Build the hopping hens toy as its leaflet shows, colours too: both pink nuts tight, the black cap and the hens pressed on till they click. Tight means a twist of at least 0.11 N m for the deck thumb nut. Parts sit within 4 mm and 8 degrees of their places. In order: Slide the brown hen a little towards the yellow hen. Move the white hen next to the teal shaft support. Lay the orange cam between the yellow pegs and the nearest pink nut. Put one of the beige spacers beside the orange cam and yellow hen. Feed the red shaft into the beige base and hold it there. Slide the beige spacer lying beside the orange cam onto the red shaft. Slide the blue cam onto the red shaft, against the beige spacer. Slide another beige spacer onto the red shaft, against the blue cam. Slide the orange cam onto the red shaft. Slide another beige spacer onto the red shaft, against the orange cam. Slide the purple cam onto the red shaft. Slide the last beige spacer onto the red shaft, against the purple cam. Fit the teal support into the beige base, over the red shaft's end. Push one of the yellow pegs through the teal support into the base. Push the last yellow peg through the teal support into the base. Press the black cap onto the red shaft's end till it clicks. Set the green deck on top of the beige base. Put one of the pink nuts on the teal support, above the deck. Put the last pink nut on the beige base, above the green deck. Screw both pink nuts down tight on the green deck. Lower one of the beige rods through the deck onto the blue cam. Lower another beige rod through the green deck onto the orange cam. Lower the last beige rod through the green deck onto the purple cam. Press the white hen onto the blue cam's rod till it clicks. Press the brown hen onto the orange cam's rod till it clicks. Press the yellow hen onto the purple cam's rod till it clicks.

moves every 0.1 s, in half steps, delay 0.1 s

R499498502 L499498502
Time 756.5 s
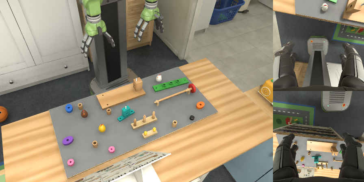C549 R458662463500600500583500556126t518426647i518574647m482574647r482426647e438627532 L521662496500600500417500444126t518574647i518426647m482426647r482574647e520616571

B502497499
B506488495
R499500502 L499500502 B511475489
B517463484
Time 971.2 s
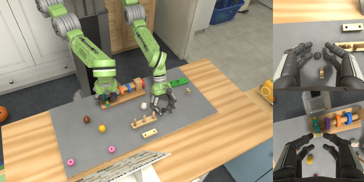C549 R471688409493595530597500525025t518479646i518520647m482520647r482479647e430626452 L540708404519586453407501463034t518525647i518475647m482475647r482525647e501640505

R546490502475496492500r500496500 L514438518508500502500
R570500502461494488500t500499500 L530424534514500507500
R590506503453492486500 L544420548522500510500
R597508502450492485500 L552418554526500510500
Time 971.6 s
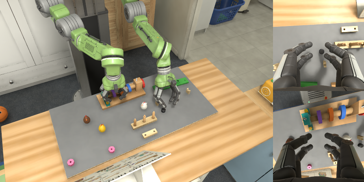C549 R482687408497599510596500528034t518475646i518525647m482525647r482475647e432630457 L544695409517590459407501464034t518525647i518475647m482475647r482525647e502637506

R598510503449490482500 L555418557528500511500
R597512502447490481500 L553418556530500512500
R594512503445492480500 L553418556530500512500
R594512503446492478500 L552418558530500512500
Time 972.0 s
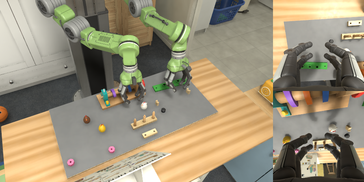C549 R503689407508596475594501534035t518475646i518525647m482525647r482475647e435638466 L555679420510597476407501464034t518525647i518475647m482475647r482525647e508627502

R593512505449490478500 L552424558528500511500
R594514503449490478500 L549432555526500510500
R591518504450490476500 L539460543522500509500
R589524505451490477500e507512517 L527486531517500506500e529480481
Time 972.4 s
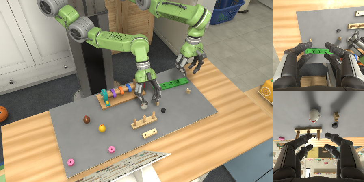C549 R523692406523580444592501540035t518475646i518525647m482525647r482475647e438643473 L565665432503600494407500464034t518525647i518475647m482475647r482525647e517614498

R575534505458492477500 L512500517
R558544504467494482500
R533544505479494488500
R513538504490496493500
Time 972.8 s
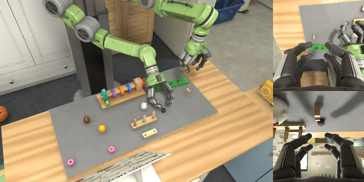C549 R539699406535559427590501544035t518475646i518525647m482525647r482475647e445645477 L568665435500600499407500464034t518525647i518475647m482475647r482525647e520612496

R501524503
R497510501
R497502501
hold
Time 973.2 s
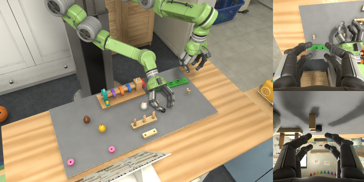C549 R540703406537556426590500545035t518475646i518525647m482525647r482475647e447645477 L568665435501600500407500464034t518525647i518475647m482475647r482525647e520612496

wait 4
R496498500
hold
hold
hold
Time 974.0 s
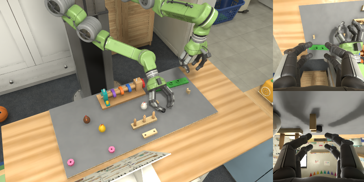C549 R540704406537556426589500545035t518475646i518525647m482525647r482475647e447645477 L568665435500600500407500464034t518525647i518475647m482475647r482525647e520612496

R497508501
R497520501
R497522501
R498514499
hold
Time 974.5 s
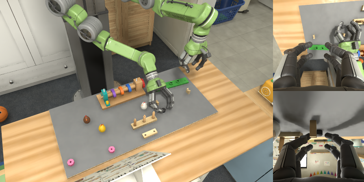C549 R540707406537556426590500545035t518475646i518525647m482525647r482475647e448644476 L568665435500600500407500464034t518525647i518475647m482475647r482525647e520612496

R497500501
hold
hold
Rt500505500i500494500m500495500r500505500
hold
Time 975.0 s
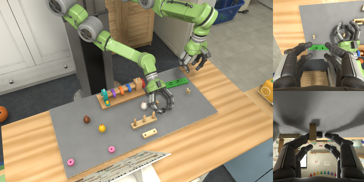C549 R540708406537556426589500545034t518475646i518525647m482525647r482475647e448644476 L568665435500600500407500464034t518525647i518475647m482475647r482525647e520612496

Rt500505500m500495500r500505500
Rt500505500i500494500m500495500r500505500
R496498500t500505500i500494500m500495500r500505500
Rt500505500i500494500m500495500r500505500
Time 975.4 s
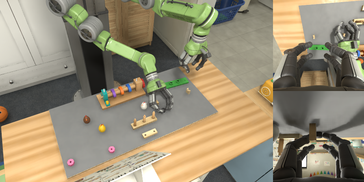C549 R540708406537556426589500545021t518482647i518518647m482519647r482481647e448644476 L568665435500600500407500464034t518525647i518475647m482475647r482525647e520612496

Rt500499500i500499499m500495500r500505500
Rm500495500r500505500
Rm500495500r500506500
Rm500495500r500506500
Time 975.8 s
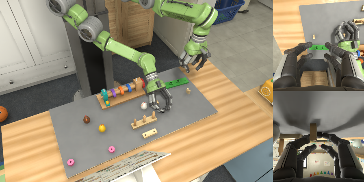C549 R539708406537556426589500545021t518481647i518518647m482513647r482487647e448644476 L568665435500600500407500464034t518525647i518475647m482475647r482525647e520612496

Rt500501500m500494500r500506500
Rm500494500r500506500
Rm500497500r500503500
Rt500504498i500494498m500495497r500505497
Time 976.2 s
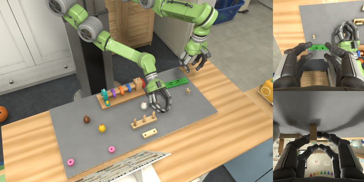C549 R539708406537556426590500545021t518481647i518518647m482507647r482493647e448644476 L568665435500600500407500464034t518525647i518475647m482475647r482525647e520612496

Rt500508497i500489496m500491494r500510494
Rt500510496i500486495m500488493r500512493
Rt500509497
hold
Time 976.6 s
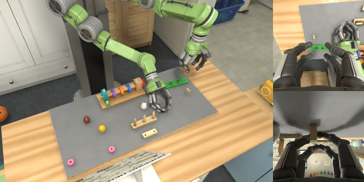C549 R539708406537556426589500545017t518483646i518516646m482506645r482495645e448644476 L568665435500600500407500464034t518525647i518475647m482475647r482525647e520612496

Rm500489495
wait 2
L497504496502516501500t500495500i500506500m500505500r500495500
L496508489505532503500
L494512484506546501500t500495500m500505500r500495500
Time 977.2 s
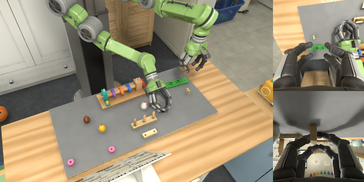C549 R539708406537556426589500545017t518483646i518516646m482506645r482495645e448644476 L568666434500600501404500471029t518522647i518478647m482477647r482523647e520612495

L494512484506554501500t500495500i500506500m500505500r500495500
L492514485507558499500t500495500m500505500r500495500
L492514485507558499500t500498499i500503499m500503499r500497499
L493514488507558499500t500495498i500508497m500508497r500492497
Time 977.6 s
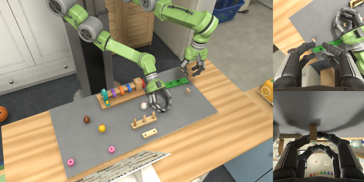C549 R540708406537556426590500545017t518483646i518516646m482506645r482495645e448644476 L567669431501600506400500509016t518516647i518484647m482483647r482517647e522612490

L492514489506558496500t500499499i500503499m500502499r500498499
Re504496497 L490514493506558496500t500496499i500506498m500505499r500495499e493526488
L487516494506556496500t500494498i500508497m500508497r500492497
L487514494506558496500t500493498i500510496m500510497r500490497
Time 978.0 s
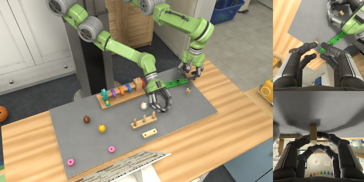C549 R539708406537556426589500545017t518483646i518516646m482506645r482495645e448644476 L566672429506599510413500549007t518513645i518490645m482488645r482512645e521616487

L488516497505558494500t500504502i500494502m500495502r500505502
L488514497505558494500t500506503
L487516498505558494500
L488514501503558493500r500503501
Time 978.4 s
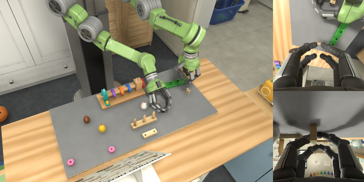C549 R539708406537556426589500545017t518483646i518516646m482506645r482495645e448644476 L564676427514599510441500580011t518514646i518488645m482487646r482513646e517622488

L488516503503558493500i500498501
L487514505502558492500
L487514505502556492500
L486516506502558492500
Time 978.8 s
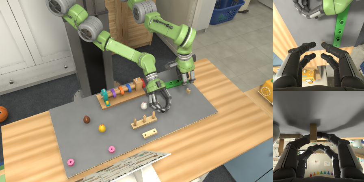C549 R539708406537556426589500545017t518483646i518516646m482506645r482495645e448644476 L562679428522597504479500598014t518515647i518485647m482485646r482515646e513629492

L486516506502558492500
L487516509499558493500
L487514509499558493500
L486516511497558492500
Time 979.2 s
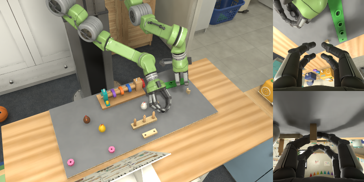C549 R539708406537556426589500545017t518483646i518516646m482506645r482495645e448644476 L560683429527596494520500598014t518515647i518485647m482485646r482515646e508636499

Re503496499 L485516513497558492500e483540541
Re500504500 L484516515497558492500e491524522
Re500504500 L484514515496558494500e485530541
L481516515494558495500
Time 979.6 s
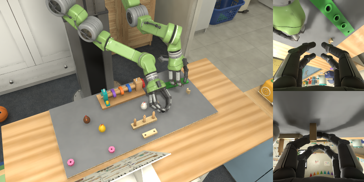C549 R540708406537556426589500545017t518483646i518516646m482506645r482495645e448644476 L558686431527595481558500581014t518515647i518485647m482485646r482515646e505643507

L481516517494558495500
L479516516494558495500
L478516518494558495500
L475516519493558497500
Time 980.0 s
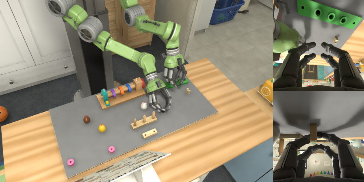C549 R539708406537556426589500545017t518483646i518516646m482506645r482495645e448644476 L553690434518592465589500546014t518515647i518485647m482485646r482515646e500649518

L473516520493558497500
L469514523492558498500
L465516523492558498500
L465516523494556499500
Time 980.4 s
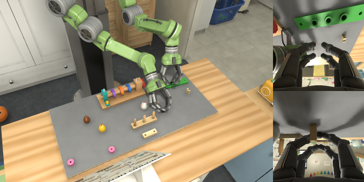C549 R539708406537556426589500545017t518483646i518516646m482506645r482495645e448644476 L548693437505590457599500511014t518515647i518485647m482485646r482515646e498651523

L473510516496538500500
L486504506497516501500m500496502
Lm500499501
hold
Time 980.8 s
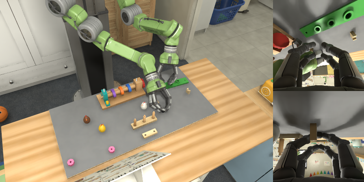C549 R539708406537556426589500545017t518483646i518516646m482506645r482495645e448644476 L543695440495589454599500489014t518515647i518485647m482485647r482515646e497652526

hold
R497470501
R497440501
R499414502
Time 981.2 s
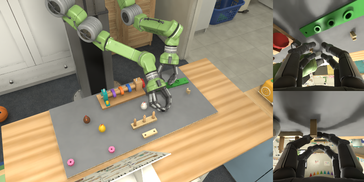C549 R540704406537556426589500545017t518483646i518516646m482506645r482495645e447645476 L544695440494589454599500489014t518515647i518485647m482485647r482515646e497652526

R495404502
R484398501507508503500
R467404500514518507500
R450424498526530510500
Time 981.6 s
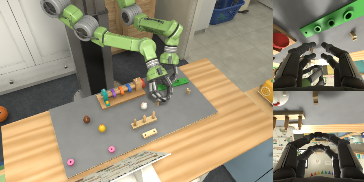C549 R537685406534559427591500542017t518483646i518516646m482506645r482495645e443644478 L543695440495589454599500489014t518515647i518485647m482485647r482515646e497652526

R435452497534538512500
R426476498539542512500
R419492497541542511500
R419500499543542507500
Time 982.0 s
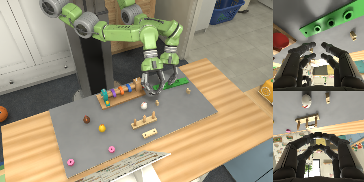C549 R524677406512577437598499518017t518483646i518516646m482506645r482495645e445638475 L544695440495589454599500489014t518515647i518485647m482485647r482515646e497652526

R417502498543544503500
R417502498544544501500
R414502499543544498500
R413504500543544494500
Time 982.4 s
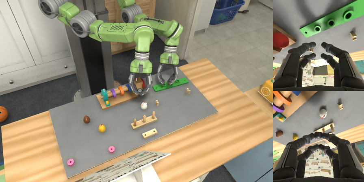C549 R507678407496592462599499488017t518483646i518516646m482506645r482495645e444633469 L544695440495589454599500489014t518515647i518485647m482485647r482515646e497652526

R412506502542544491500
R412506502542542487500
R410506503541542484500 L496498503500502500500
R410506503539542483500 L490502506498514499500
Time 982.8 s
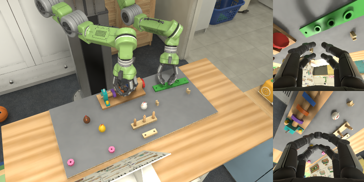C549 R490679408498600491591499460017t518483646i518516646m482506645r482495645e435630464 L544695440494589454599501489014t518515647i518485647m482485647r482515646e497652526

R411508506538544481500 L481506511496528500500
R412508509535544477500 L472510517495542502500
R411510510534542474500 L466514519495552502500
R413514511532542471500 L462516519493556501500
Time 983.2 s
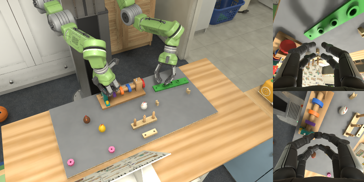C549 R472680410515598515575499434017t518483646i518516646m482506645r482495645e422629464 L539697442483587454594500467014t518515647i518485647m482485647r482515646e497653527

R414522512530542470500 L462516519494556504500
R420540515525540470500 L461514517493556505500
R430562515520536472500 L462516515495556506500
R456582512514524480500 L460520514496554505500
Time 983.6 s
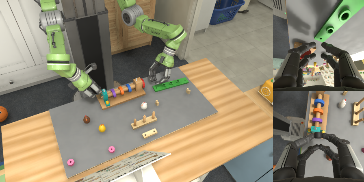C549 R456686413541588525553499415017t518483646i518516646m482506645r482495645e408632470 L530700446464584461573500432014t518515647i518485647m482485647r482515646e499653526

R480590508507512490500 L461520512496550505500
R496576505 L465520508497540505500
R500554504500502500500 L474516503498526504500
R501528503 L484510501499514502500
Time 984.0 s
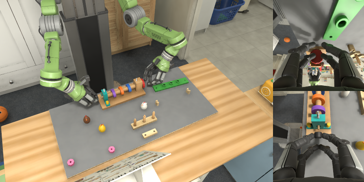C549 R452703414550583526545500411017t518483646i518516646m482506645r482495645e405639473 L523704448450582473548500412014t518515647i518485647m482485647r482515646e501653522

R500512504 L492504503
hold
hold
hold
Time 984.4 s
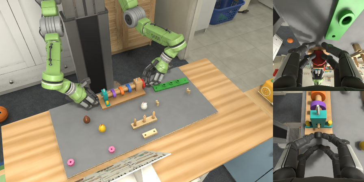C549 R452705414550583525545500411017t518483646i518516646m482506645r482495645e405641473 L521705448449582474544500410014t518515647i518485647m482485647r482515646e501653522

hold
hold
hold
R502498501
hold
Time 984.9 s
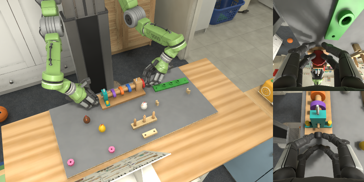C549 R453705414550583525545500411017t518483646i518516646m482506645r482495645e405641473 L521705448449582474545500410014t518515647i518485647m482485647r482515646e502653522

R501500503
hold
hold
R505498504t500511496i500482492m500485492r500515492 L497500501
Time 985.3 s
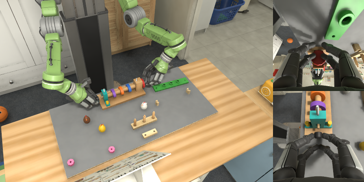C549 R453706414550583525545500411017t518483646i518516646m482506645r482495645e405641473 L521705448449582474545500410014t518515647i518485647m482485647r482515646e502653522

R512498508t500521491i500469483m500472483r500528482 L494500499
R514498509t500530483i500457471m500461470r500539469 L492498498
R510500507501500498500t500531483m500461469 L492498498
R508500506r500539469
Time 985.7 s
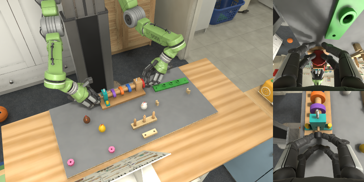C549 R455705415550583525545500411015t518484646i518515645m482505645r482496645e405641473 L520705448449582474544500410014t518515647i518485647m482485647r482515646e501653522

R508500506m500461470
R508498506
R506498505
hold
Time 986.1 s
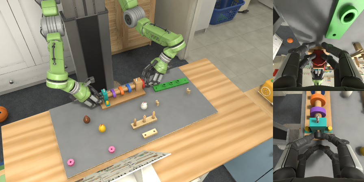C549 R457705416550583526545500411015t518484646i518515645m482505645r482496645e405641474 L520705448449582474544500410014t518515647i518485647m482485647r482515646e501653522

hold
R501500503 L498498499500500500500
hold
hold
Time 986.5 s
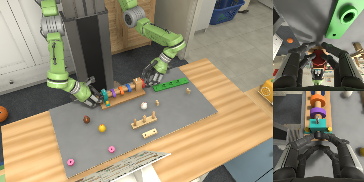C549 R457705416550583526545500411015t518484646i518515645m482505645r482496645e405641474 L520705448449582475544500410014t518515647i518485647m482485647r482515646e501653522

hold
Rt500516493i500476489m500478488r500522487 L497500501500500500500
Rt500501500i500499500m500499500r500501500
Rt500499500i500501500m500501500r500499500
Rt500499500i500501500r500499500
Rt500498499i500501499m500501499r500499499 Lm500500499
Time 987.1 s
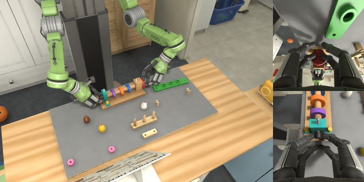C549 R457705416550583526545500411019t518482646i518517646m482507646r482494646e405641474 L520705448449582475544500410014t518515647i518485647m482485647r482515646e501653522

Rt500498499i500501499m500502499r500498499
Rt500491500i500509500m500513500r500487500
Ri500509501m500515501r500484501
Rt500495501i500506501m500513502 Lm500500501
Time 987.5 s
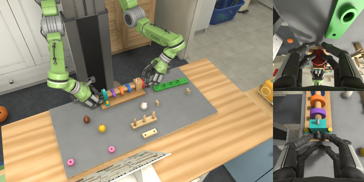C549 R458706417550583526545500411025t518478646i518519645m482511645r482490645e405641474 L520705448449582475544500410014t518515647i518485647m482485646r482515646e501653522

Rt500501501i500501501m500507501r500492501 Lr500500501
Rm500504501
Rt500502500m500502500
hold
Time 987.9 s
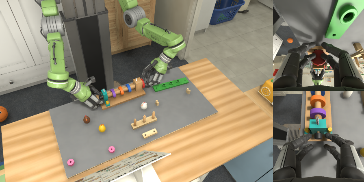C549 R458706417550583526545500411034t518475647i518525647m482524647r482477646e405641474 L520705448449582475544500410014t518515647i518485647m482485647r482515647e501653522

Rr500499500 Lr500501500
hold
R494498499t500505500i500495500m500495500r500505500
R483498494r500505500
R478498491t500505500i500495500
R478498491t500505500i500495500m500495500r500505500
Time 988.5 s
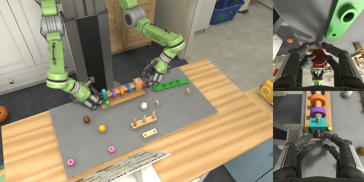C549 R456705416550583525545500411026t518479647i518522647m482521646r482479646e405641474 L520705448449582475544500410014t518515647i518485647m482485647r482515647e501653522

R483498494t500505500i500495500m500495500r500505500
R490498497t500505500i500495500m500495500r500505500
Rt500505500i500495500m500495500r500505500 Lm500499500
Rt500505500i500495500m500495500r500505500
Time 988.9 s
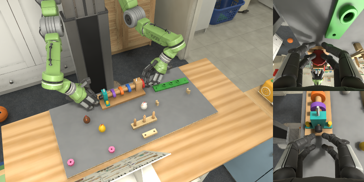C549 R453705415550583526545500411015t518485647i518516647m482516647r482484646e405640473 L520705448449582475544500410014t518515647i518485647m482485647r482515647e501653522

Rt500505500i500495500m500495500r500505500
Rt500505500i500495500m500495500r500505500
R502498501t500505500i500494500m500495500r500505500
R505498503t500505500i500494500m500495500r500505500
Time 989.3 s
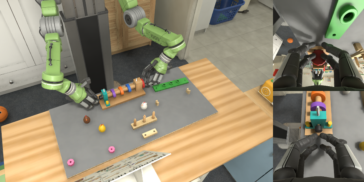C549 R453705415550583526545500411003t518491647i518510647m482510647r482490647e405640473 L520705448449582475544500410014t518515647i518485647m482485646r482515647e501653522

R506500505t500501500i500497500m500497500r500503500 L496500500
R508502506t500509496i500487494m500488495r500512495 L492500498
R510502507t500520488i500471482m500472483r500528483 L488502497
R512502508t501530479i500458467m500460469r500540469 L487502496r500501501
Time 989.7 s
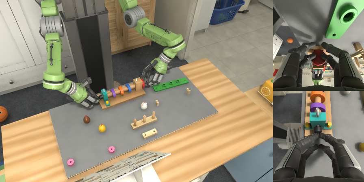C549 R454705415550583525545500411000t518494647i518508647m482506647r482494647e405640473 L520705448449582475544500410014t518515647i518485647m482485646r482515646e501653522

R509502509t501531478i500458466m500459466r500541466 L486502493m500499501
R509502509m500459467r500540467 Lr500501501
R506500505i500459468m500460468 L488502497
R503498504r500540468 L492500498m500499502r500502501
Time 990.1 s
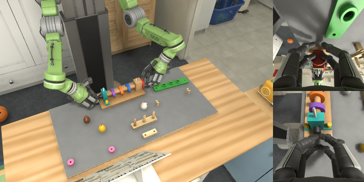C549 R454706415550583525545500411000t517496646i518505645m482505645r482496645e405641473 L520706447449582475544500410014t518515647i518485647m482485646r482515646e501653522

R499498502 L497498501
R495498502 L501498503
R494496499 L503498504
Rt501528481i500461471m500462471r500538471 Lr500499500
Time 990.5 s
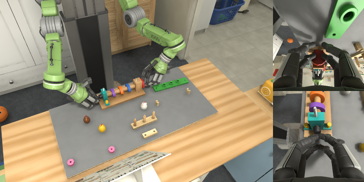C549 R454706415550583525545500411000t518496646i518505645m482505645r482496645e405640473 L520705448449582475544500410014t518515647i518485647m482485647r482516647e501653522

R497498501t501523486i500467478m500468478r500532478 L503498504
Rt501526483i500463474m500464474r500535474 Lm500501499
Rt500529481i500460470m500461470r500539470
Rt500530479i500458467m500460468r500540468
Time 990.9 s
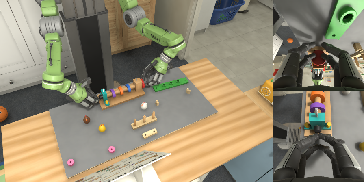C549 R453705415550583526545500411000t518496646i518505646m482505645r482495645e405640473 L520705448449582475544500410014t518515647i518485647m482485647r482515647e501653522

hold
Rt501526482i500462472m500464472r500536472
R497498501t501508493i500483489m500484489r500516489
Rt501486499i500510499m500511499r500489499
Rt500478501i500521501m500521501r500479501
hold
